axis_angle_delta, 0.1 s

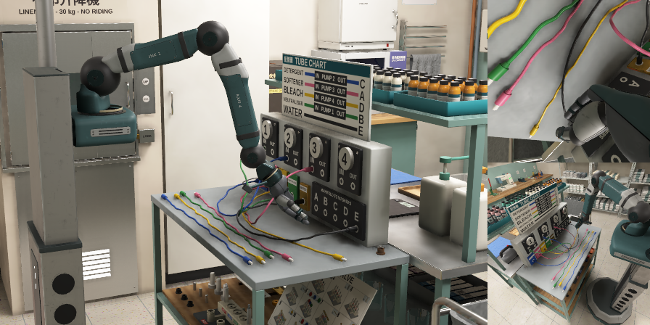R 567 -310 95, 36 -82 -46, 48 58 -66, 11, tips 15 29 125, 15 65 125, 6 44 74. Camera -388 -2023 707, 40 89 -22, 91 -41 0

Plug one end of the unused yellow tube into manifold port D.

position: -3.5 -0.2 0.1; rotation: 0.46 -0.42 -0.78 19.0; gripper: 1.0; thumb: 0.0 -0.1 0.0; index: 0.0 0.0 0.0; middle: 0.0 0.0 -0.1
